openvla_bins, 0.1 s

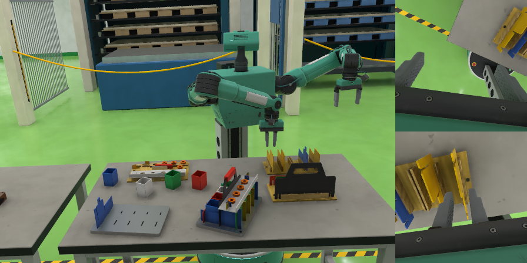R 361 61 1729, 4 94 33, -100 3 4, 24. L 746 -143 1752, 5 94 34, -97 13 -22, 110. Base. Camera 815, -5 -94 -34

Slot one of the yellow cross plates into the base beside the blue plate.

129 131 131 129 127 127 55 128 128 128 128 128 128 255 128 128 128
